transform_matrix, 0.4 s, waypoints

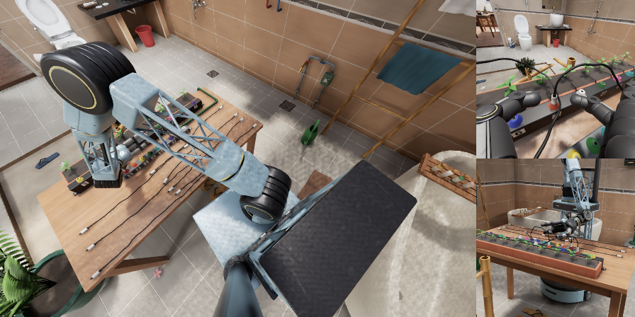R 758 350 135, 90 -28 -33, -29 -96 2, 49, tips 0 -37 158, 30 124 158, 0 35 160, -30 124 157. Base. Camera -8 164 829, 39 -30 -87, -61 -79 0
matrix: 0.321 -0.290 0.901 0.758 -0.078 -0.957 -0.280 0.350 0.944 0.020 -0.330 0.135; gripper: 0.049; thumb: 0.000 -0.037 0.158; index: 0.030 0.124 0.158; middle: 0.000 0.035 0.160; ring: -0.030 0.124 0.157
base: 0.000 0.000 0.000

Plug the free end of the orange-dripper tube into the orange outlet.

matrix: 0.451 -0.366 0.814 0.697 -0.105 -0.927 -0.359 0.311 0.887 0.076 -0.456 0.193; gripper: 0.047; thumb: 0.000 -0.036 0.158; index: 0.030 0.125 0.157; middle: 0.000 0.034 0.160; ring: -0.030 0.125 0.157
